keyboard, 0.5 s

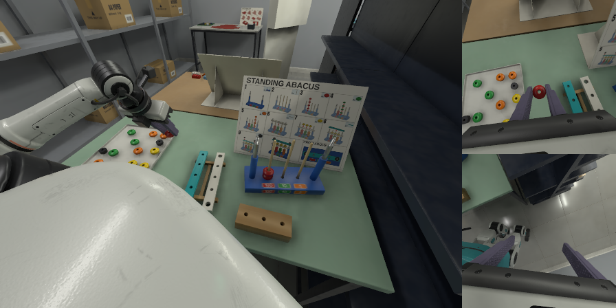R 366 206 -200, 0 100 0, 70 0 -72, 128. L -220 360 491, 11 87 49, 97 1 -24, 34. Base. Head 46 44. Camera 493, 0 69 72, 100 0 0

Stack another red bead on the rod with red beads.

L> d114 r29 s31 x10
